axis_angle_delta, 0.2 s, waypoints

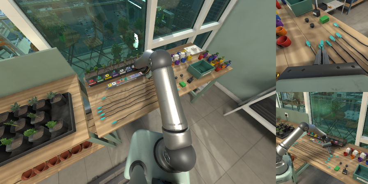R 600 109 44, 8 -76 -64, -99 -11 0, 4. Base. Head 11 56. Camera 2 164 668, 55 11 -83, 20 -98 0

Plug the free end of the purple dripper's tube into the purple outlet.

position: 4.2 2.1 1.1; rotation: -0.04 -0.07 1.00 4.9; gripper: 0.6
base: 0.0 0.0 0.0
head: 0.1 0.0
